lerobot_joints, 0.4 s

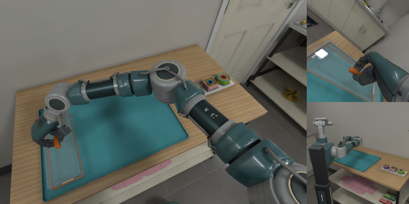R joints 88 20 -99 66 108 -46 -28, 652 51 916, 1 -1 -100, 40 92 0, 12, tips 15 32 124, 24 58 125, 6 58 125, -10 41 57, -22 41 52. Torso joints 684. Base. Camera 231 10 1493, 36 -47 -80, -77 -64 3
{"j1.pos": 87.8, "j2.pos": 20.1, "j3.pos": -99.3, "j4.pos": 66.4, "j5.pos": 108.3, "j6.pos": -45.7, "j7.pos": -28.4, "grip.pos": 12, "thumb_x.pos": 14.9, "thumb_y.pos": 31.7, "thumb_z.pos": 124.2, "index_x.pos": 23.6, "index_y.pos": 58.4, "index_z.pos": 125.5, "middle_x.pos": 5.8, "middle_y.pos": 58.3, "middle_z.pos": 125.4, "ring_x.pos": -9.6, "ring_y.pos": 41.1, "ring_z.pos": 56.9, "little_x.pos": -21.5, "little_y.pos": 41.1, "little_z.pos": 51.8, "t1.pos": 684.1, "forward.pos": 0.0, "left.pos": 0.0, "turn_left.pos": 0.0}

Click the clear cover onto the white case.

{"j1.pos": 94.6, "j2.pos": 36.0, "j3.pos": -104.5, "j4.pos": 86.0, "j5.pos": 99.9, "j6.pos": -41.7, "j7.pos": -10.1, "grip.pos": 0, "thumb_x.pos": 15.8, "thumb_y.pos": 42.8, "thumb_z.pos": 120.8, "index_x.pos": 22.6, "index_y.pos": 52.5, "index_z.pos": 123.6, "middle_x.pos": 5.5, "middle_y.pos": 52.5, "middle_z.pos": 123.0, "ring_x.pos": -10.4, "ring_y.pos": 42.9, "ring_z.pos": 55.7, "little_x.pos": -21.3, "little_y.pos": 41.5, "little_z.pos": 51.3, "t1.pos": 687.6, "forward.pos": 0.0, "left.pos": 0.1, "turn_left.pos": 0.0}
